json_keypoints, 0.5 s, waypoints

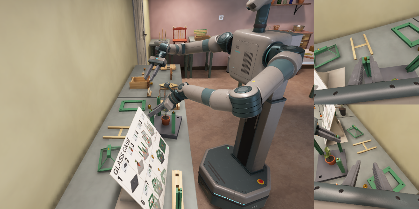R 640 -289 257, 63 44 -64, 58 -82 0, 40. L 710 -10 146, 65 -41 -64, -53 -85 0, 19. Base. Camera 936 887 724, -25 -84 -49, -95 30 -4
{"right": {"points": [564.7, -342.4, 333.9, 622.5, -264.8, 256.8, 657.1, -313.7, 256.8]}, "left": {"points": [632.5, 39.6, 222.9, 700.1, -26.0, 146.0, 720.8, 7.0, 146.0]}, "base": [0.0, 0.0, 0.000]}

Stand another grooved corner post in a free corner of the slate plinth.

{"right": {"points": [565.0, -342.3, 333.5, 622.7, -264.7, 256.4, 657.3, -313.7, 256.3]}, "left": {"points": [633.0, 39.8, 209.3, 705.2, -17.4, 131.8, 715.9, -0.5, 131.8]}, "base": [0.1, 0.1, 0.000]}
